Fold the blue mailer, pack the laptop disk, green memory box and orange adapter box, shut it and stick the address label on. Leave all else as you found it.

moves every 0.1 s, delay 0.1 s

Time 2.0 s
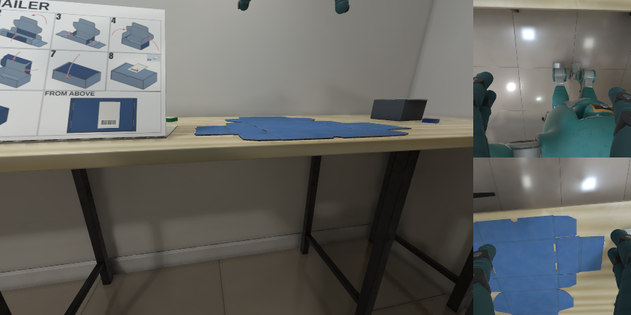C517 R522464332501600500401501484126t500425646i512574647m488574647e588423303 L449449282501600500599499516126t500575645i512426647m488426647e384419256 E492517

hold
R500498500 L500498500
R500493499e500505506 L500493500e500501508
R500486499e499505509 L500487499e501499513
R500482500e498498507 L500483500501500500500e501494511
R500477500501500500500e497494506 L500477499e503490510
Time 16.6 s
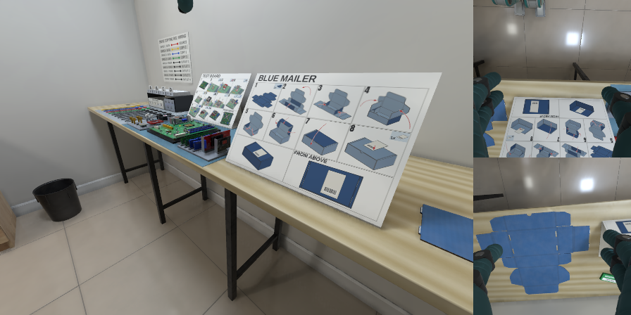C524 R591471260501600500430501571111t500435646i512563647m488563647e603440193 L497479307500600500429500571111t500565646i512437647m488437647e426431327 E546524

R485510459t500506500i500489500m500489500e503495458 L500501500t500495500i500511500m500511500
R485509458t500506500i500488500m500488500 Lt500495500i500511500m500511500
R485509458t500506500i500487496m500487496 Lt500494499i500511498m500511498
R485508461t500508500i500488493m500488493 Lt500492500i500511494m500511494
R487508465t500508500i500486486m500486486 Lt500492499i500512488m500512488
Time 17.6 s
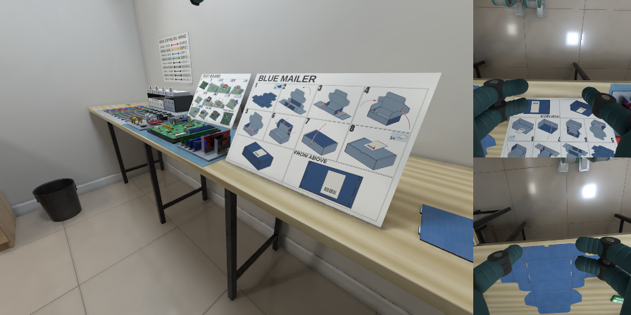C524 R578478225501600500430501571055t500459640i512532631m488532631e603439157 L497479307500600500430500571056t500541641i512468632m488468632e426431327 E546524

Rt500511499i500492497m500492497 Lt500489498i500508497m500508497
Rt500498501i500499500m500499500 Lt500502500i500501500m500500499
Rt500498496 Lt500502496i500499500m500499500
Rt500499497i500501501m500501501 Lt500501495
Rt500507497i500495498m500495498 Lt500496499i500504499m500504499 B501498500
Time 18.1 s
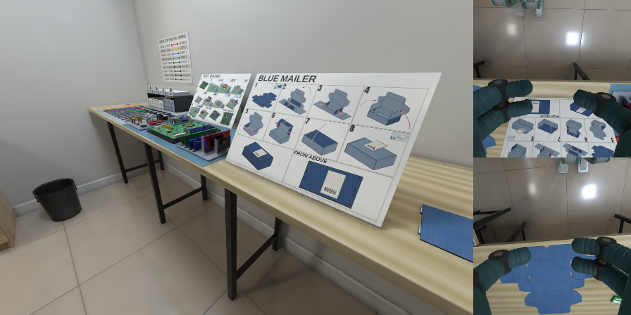C524 R578478225500600500430501571043t500468633i512528630m488528630e603439157 L497479307500600500430500571044t500532633i512472630m488472630e426431327 E546524

Rt500500499i500501500m500501500 Lt500501501i500499500m500499500 B503494500
Rt500499499 Lt500500499 B506490500
Rt500497499 B508487500
Lt500500499 B510483500
B512479500
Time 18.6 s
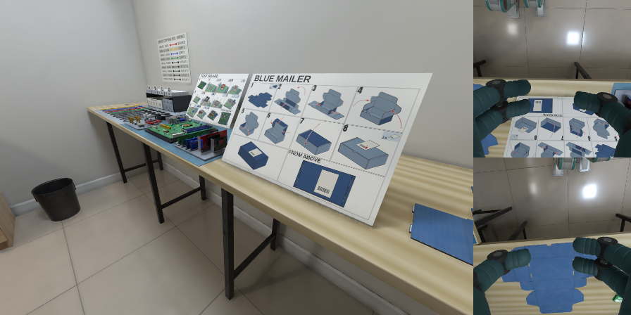C524 R578478225501600500430501571043t500469630i512529630m488529630e603439157 L497479307500600500430500571043t500531630i512471630m488470630e426431327 E546524

R501500499 B515476501
L502499499 B516473501
B517470500
B519468500
B520466500
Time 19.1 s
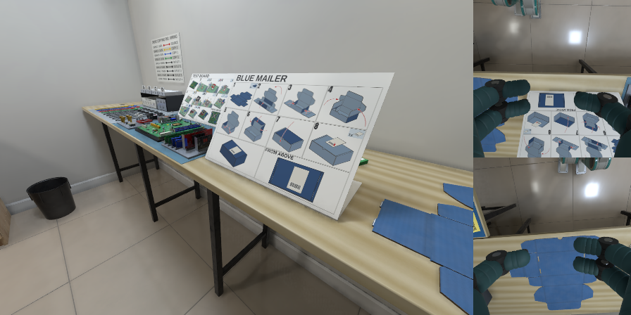C524 R578478225501600500430501571044t500469629i512529630m488529630e603439157 L497479307500600500430500571044t500531630i512470630m488470630e426431327 E546524

B521465501
B522464501
B522463500
B522463500
B522463500
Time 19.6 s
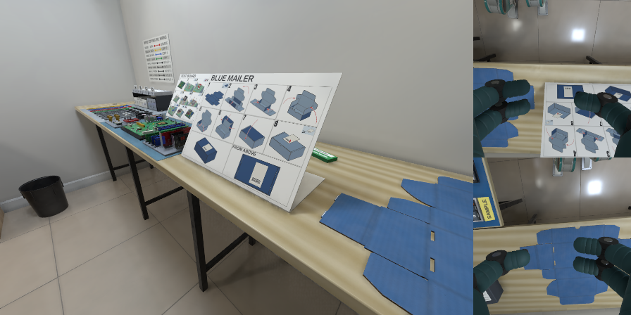C524 R578478225501600500430501571044t500469629i512529630m488529630e603439157 L497479307500600500430500571044t500531630i512470630m488470630e426431327 E546524

B521463501
B521464501
B520465500
B520467500
B518470500
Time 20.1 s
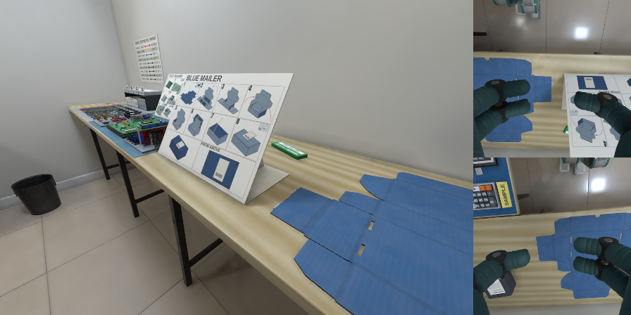C524 R578478225501600500430501571044t500469629i512529630m488529630e603439157 L497479307500600500430500571044t500531630i512470630m488470630e426431327 E546524

B517472501
B515474501
B513477500
B511480500
B510484500
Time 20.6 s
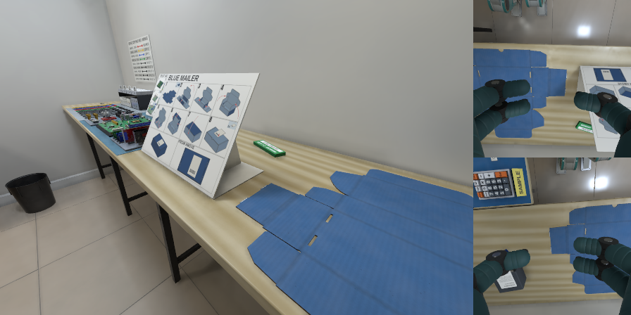C524 R578478225500600500430500571044t500469629i512529630m488529630e604439157 L497479307500600500430500571044t500531630i512470630m488470630e427431327 E546524

B507488500
B505492500
hold
hold
hold
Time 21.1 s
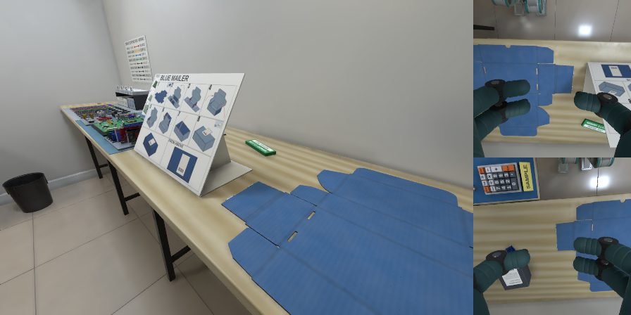C524 R578478225500600500430500571044t500469629i512529630m488529630e602439157 L497479307500600500430500571044t500531630i512470630m488470630e426431327 E546524

hold
hold
hold
E492502
E469507
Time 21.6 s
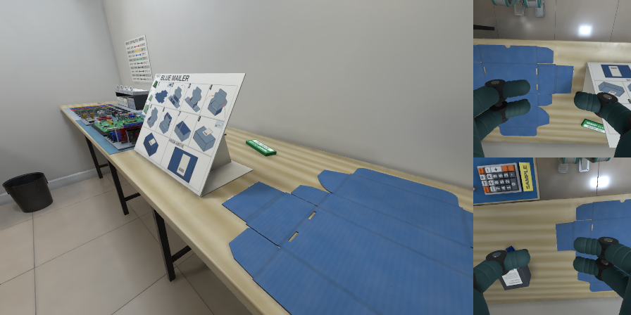C524 R578478225500600500430501571044t500469629i512529630m488529630e603439157 L497479307500600500430500571044t500531630i512470630m488470630e426431327 E546524

E436515
E403522
E382527
E376528
E388525
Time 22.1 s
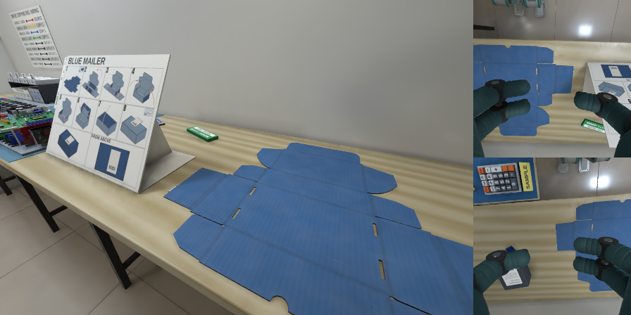C529 R574476253501600500409501542044t500469629i512529630m488529630e621437198 L470477301500600500409500542044t500531630i512470630m488470630e396429295 E525529

E415519
hold
hold
hold
hold
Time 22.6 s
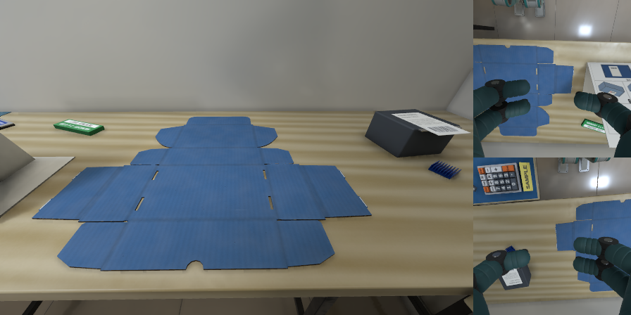C535 R557474282501600500400501500044t500469629i512529630m488529630e623435252 L442475282500600500400500500044t500531630i512470630m488470630e378427246 E500534

hold
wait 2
R497509507500500501500 L500508507
R493518515 L501518514500500499500
R489527523500500502500 L501528522500500498500
R487533528500500503500 L501533527500500497500
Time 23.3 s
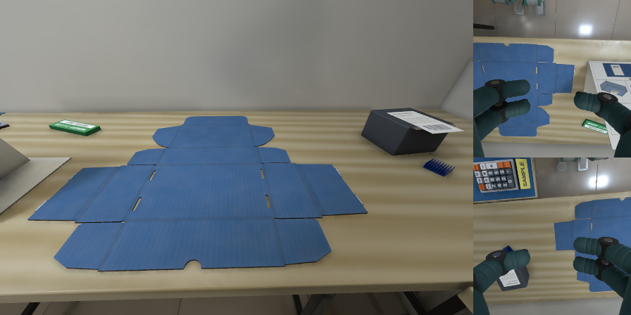C535 R555478285500600500400500500044t500469629i512529630m488529630e622437255 L442479285501600500400501500044t500531630i512470630m488470630e378428247 E500534

R486537530500499503500 L501536530500499497500
R485537530 L501537530501499497500
R485538530501500502500 L501538530501500497500e506512516
R485539531501500503500 L501539530501500497500
R486538531501500503500e487519518 L502537530501499497500
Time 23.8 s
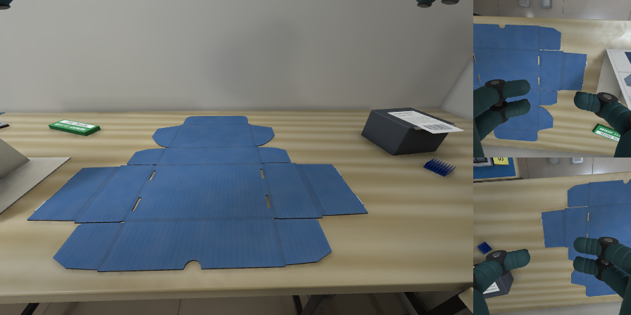C535 R547500303495600499400495499044t500469629i512529630m488529630e614449269 L443501303506600499400506499044t500531630i512470630m488470630e381437257 E500534

R485538530500500503500e485519518 L502538531501499497500
R485537531500499503500 L501538531501500497500
R486537531501499503500 L501536531501500497500
R486539531501500503500 L501539530
R485538531501500503500 L501539530501499498500
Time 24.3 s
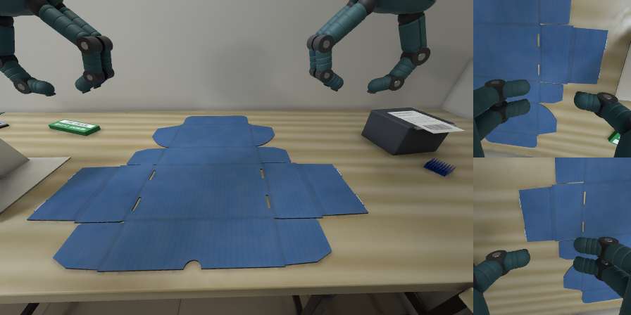C535 R539519319490599499401490498044t500469629i512529630m488529630e607459277 L443520318511599500401511498044t500531630i512470630m488470630e385446266 E500534

R485538531501500503500 L502538531501499497500e515522518
R485538531501500503500 L502537531501500497500e517522517
R486538530501500503500 L501537528501500497500e517525516
R487537526501500502500 L501537525
R491536518501500502500 L501536517501500499500
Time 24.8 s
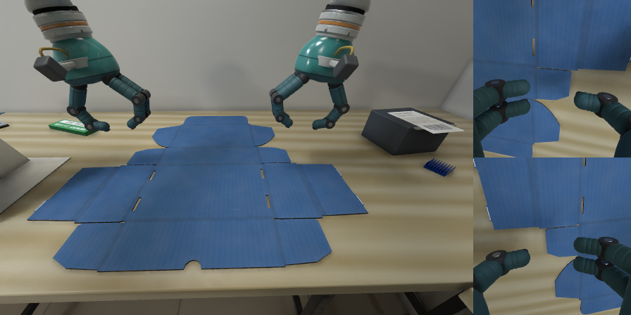C535 R531541336484599499401484498044t500469629i512529630m488529630e593473285 L444541334516599500401516498044t500531630i512470630m488470630e394460276 E500534

R495534510 L500532509501500499500
R498530504 L500528503
R499523501e494509500 L500522500
R500513500 L500512500
hold
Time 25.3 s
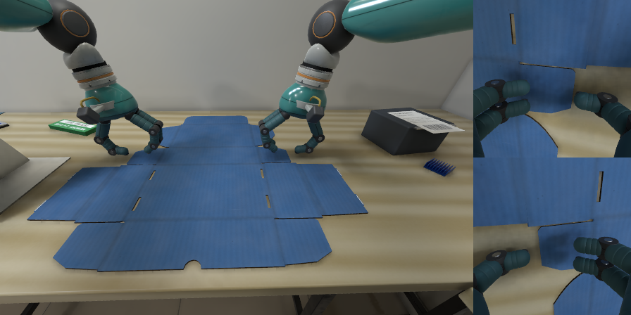C535 R528558341482598499402482498044t500469629i512529630m488529630e585483286 L444558339517598500402517498044t500531630i512470630m488470630e399471280 E500534

R501500500 L500500500
hold
hold
R499501501 L497501500
L495501501
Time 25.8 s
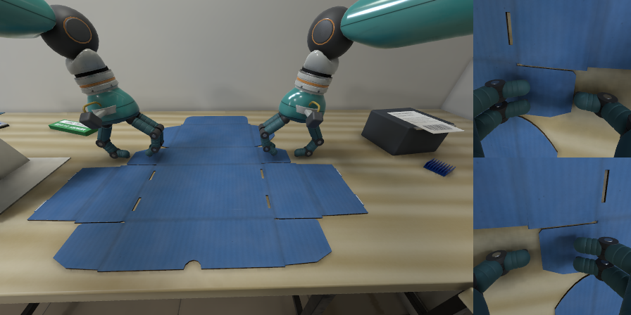C535 R528559341482598500402482498044t500469629i512529630m488529630e585483286 L444559339517599501402517498044t500531630i512470630m488470630e399472280 E500534

R499502501 L496501501
R499502501 L499501500
R499502500 L501502500
R499502500
R497502500 L503501500
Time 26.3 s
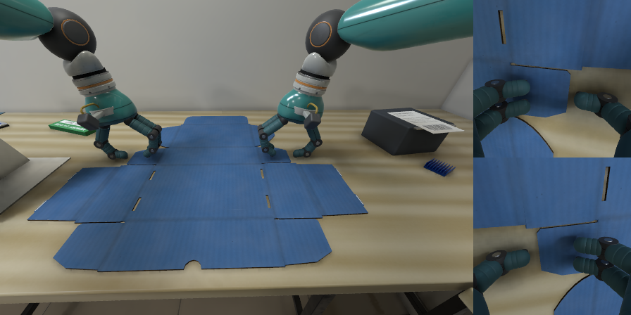C535 R527560341482598500402482498044t500469629i512529630m488529630e584484286 L443560339517599501402517498044t500531630i512470630m488470630e399472279 E500534

R495502499 L505501500
R494502499 L505502500
R494501499 L505502501
R494501500t500500501 L506502500
R494501500 L507502500
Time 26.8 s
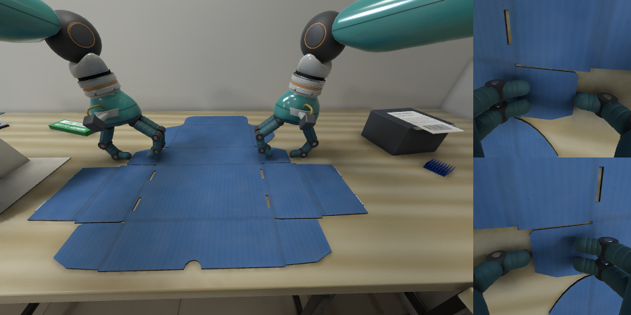C535 R525560341483598500402483498044t500469629i512529630m488529630e582484287 L445561340517599501401517498044t500531629i512470630m488470630e400473280 E500534

R493501500 L507501500
R493501500 L508501500t500498500
R494502500t500504500 Lt500496500
Rt500505500
R495502500t500506500 Lt500493499
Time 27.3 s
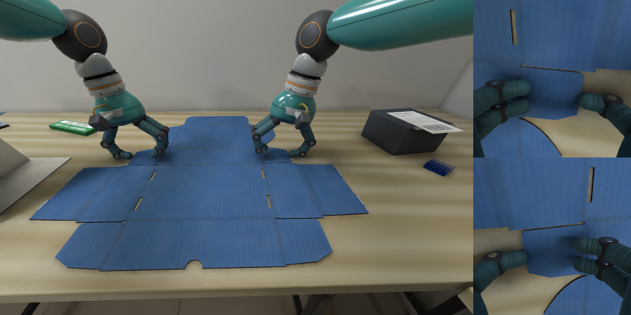C535 R524560342484599500401484498047t500465630i512529630m488529630e581484287 L446561340516599501401516498048t500535630i512470630m488470630e401473281 E500534

Rt500507500 Lt500492499
L506501500t500491499
R497501500t500508499 L508501500t500491499
R500501500t500509499 L511500500t500490499
R505501500t500509499 L516500500t500489498
R508501499t500509499 L520499499t500488498
R510501499 L523499499
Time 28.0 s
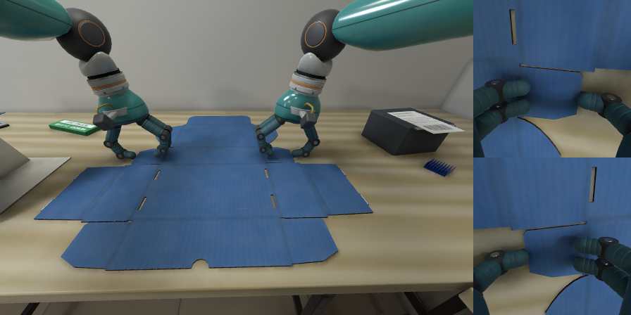C535 R528560342484599500401484498045t500467630i512529630m488529630e584484286 L450560340516599501401516497047t500534631i512470630m488470630e403473282 E500534

R511502499t500509498 L524498500500500498500t500488497
R510502500 L524498500t500487496
R509502500 L522498500t500487496
R505502499 L519498500
R501502498t500509497 L515498500t500486495
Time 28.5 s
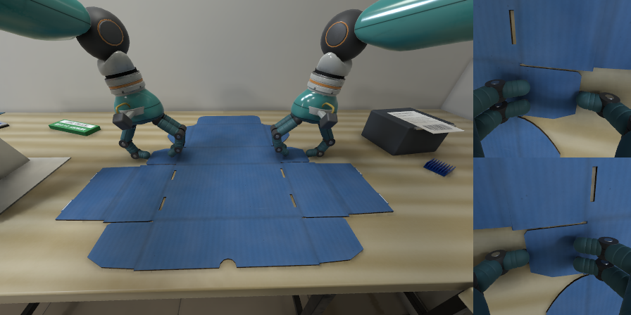C535 R535560342484599500401484498045t500468630i512529630m488529630e588484285 L457560340516599501401516497046t500533631i512470630m488470630e406473283 E500534

hold
Rt500510497 Lt500486494
R493502499 L509499500
hold
Lt500487494
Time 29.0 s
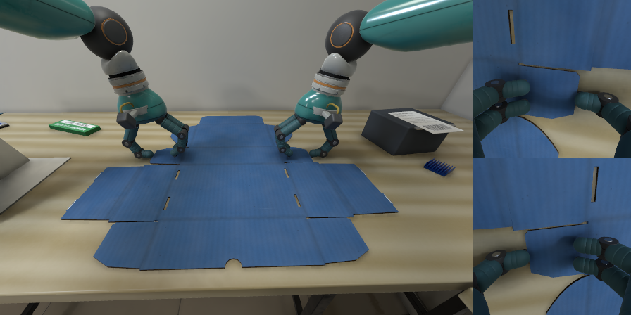C535 R537560342484599500401484498044t500468630i512529630m488529630e590484284 L458560340516599501401516497045t500532630i512470630m488470630e407474284 E500534

hold
R492501499 L510498499
R492496499t500510497 L510494500
R492491500 L510489500
R490486500 L511486500
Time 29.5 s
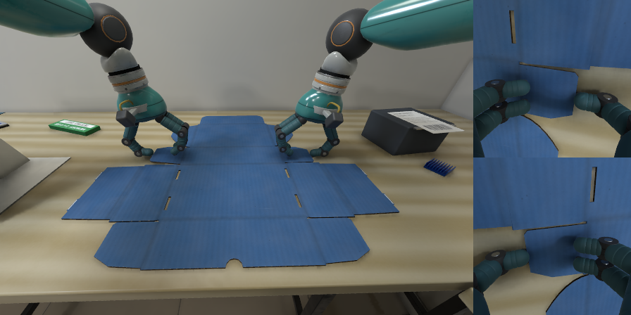C535 R537559342484599500401484498045t500468630i512529630m488529630e590483284 L458558340516599501401516497044t500531629i512470630m488470630e407473284 E500534

R488485499t500511496 L512485499
R487486499 L513487499
R485487499t500512496 L513489499t500491498
R484489499 L513492499t500494500
R487493499 L509495499t500498502
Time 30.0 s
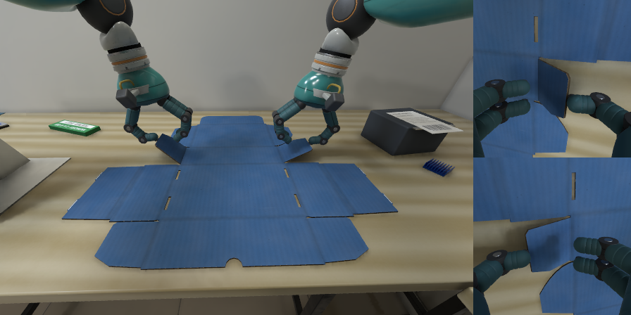C535 R533551342483598500402483498039t500474628i512529630m488529630e590480285 L462550340517598501402517497035t500522624i512470630m488470630e407469284 E500534

R504493501t500495501 L495495501t500507504
R514494500t500491503 L487497500t500510504
R516501499 L485503499t500509503
R513506500 L487508499
R511512501t500498500 L488513500e497503499
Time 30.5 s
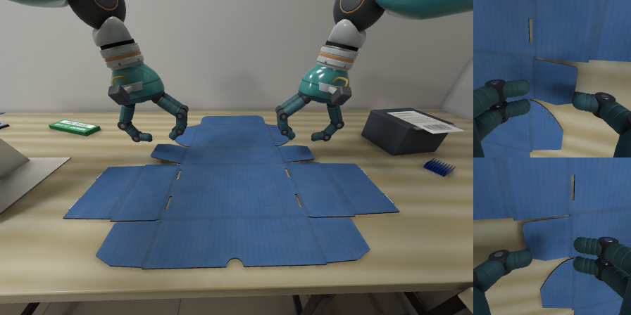C535 R537550342482598500402482498042t500470629i512529630m488529630e592479284 L458550340518598501402518497043t500530629i512470630m488470630e405468283 E500534

R510515501t500499500 L491515500
R506511500 L495509500
L498504500
R500500500
hold
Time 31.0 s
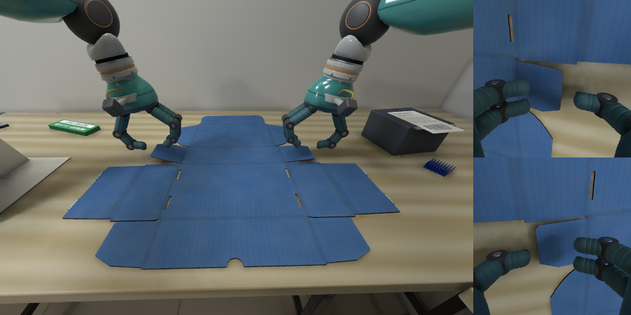C535 R540554342482598500402482498043t500469629i512529630m488529630e594481283 L455554340518598501402518497044t500531629i512470630m488470630e404470283 E500534

hold
hold
R499506500 L504502500
R499511500 L507503500
R499511500 L507504501
R499506500 L506503501
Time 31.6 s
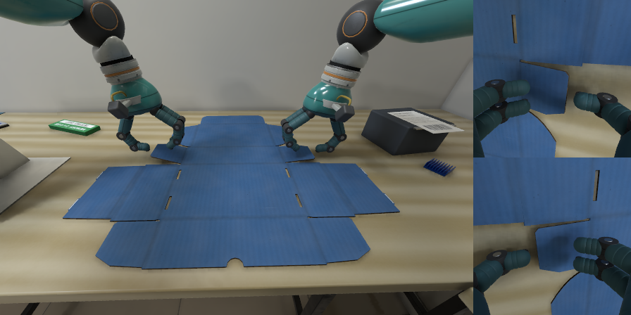C535 R540557342482598499402482498043t500469629i512529630m488529630e593483283 L457555340518598501402518497044t500531629i512470630m488470630e405471283 E500534

R498504500 L505503500
R498503500 L504502500
R496502500 L504502500
R495502499e496497502 L504501500
R494501499e496497503 L504501500
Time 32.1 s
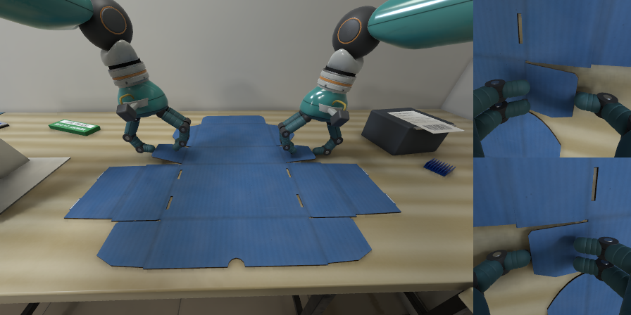C535 R538559342482598500402482498043t500469629i512529630m488529630e592484283 L460556340517598501402517497044t500531629i512470630m488470630e407472284 E500534

R493500500 L504501500
R494498500 L504500500
R495493500 L505496500
R495490500t500504499 L505493500t500497500
R494490500t500505499 L505493500t500496499
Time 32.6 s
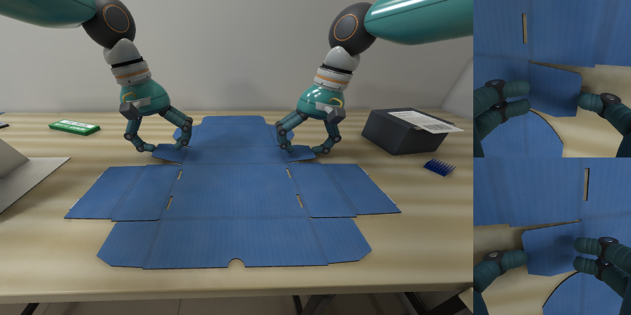C535 R537557342483599500402483498047t500466630i512529630m488529630e591482284 L461555340517599501402517497047t500534630i512470630m488470630e408472284 E500534

R493490500 L506493500t500495499
R492490500t500506499 L507493500
R491490500 L507493500t500495500
R491492500t500507499 L507495500t500495500
R491494499 L507496500
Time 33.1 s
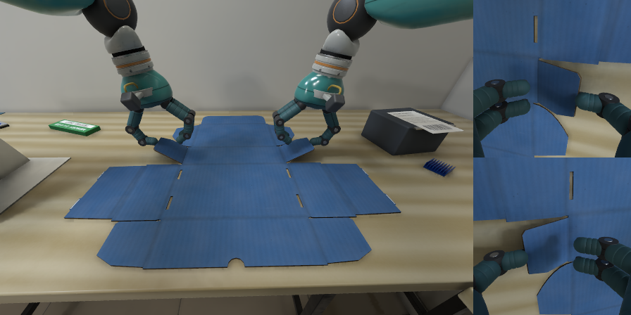C535 R535552342483599500401483498046t500467629i512529630m488529630e590480285 L462551341517599501401517497045t500532629i512470630m488470630e408470285 E500534

R493495499 L505497500
R501496500t500506500 L498497500t500496500
R509497500 L490496500
R513500500 L486499500
R513504500 L487503499t500499500
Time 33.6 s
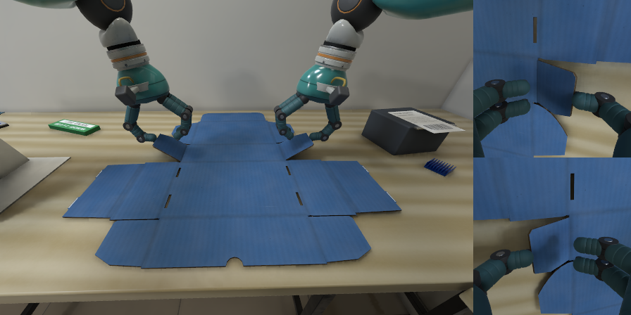C535 R537549342483598500402482497039t500473629i512529630m488529630e593478284 L460549341518598501402518497041t500528629i512470630m488470630e406468284 E500534

R511511500t500499500 L489511499t500501500
R510514501t500497500 L490515500t500503500
R506510500t500496500 L494511501e501502500
R502504500 L498504500e502498501
Le501499500
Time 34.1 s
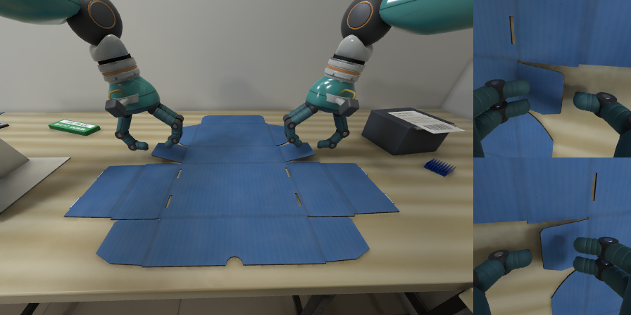C535 R541554342482598500402482498042t500470629i512529630m488529630e594481283 L456554340518598501402518497044t500531629i512470630m488470630e405471283 E500534

hold
R500501500 L500501500
R499506500 L501506501
R499511500 L502511502
R498513500 L502512502500501500500
